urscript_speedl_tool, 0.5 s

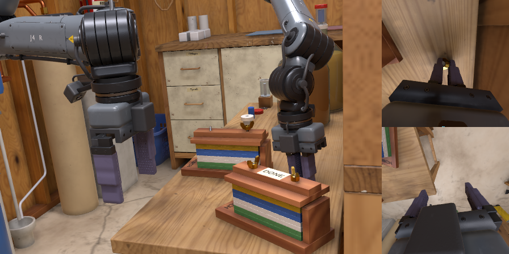R -113 239 597, 0 100 0, -37 0 -93, 94. L 196 373 826, 8 100 -6, 74 -10 -67, 17. Base. Camera 1111, -3 27 96, 99 10 0

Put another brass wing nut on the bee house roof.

speedl(in_tool([0.000, 0.000, 0.000, 0.00, 0.00, 0.00]), a=5) # right
rq_move(0) # right
speedl(in_tool([0.113, -0.102, -0.100, 0.08, 0.09, -1.14]), a=5) # left
rq_move(254) # left
set_base([0.000, 0.000, 0.000])
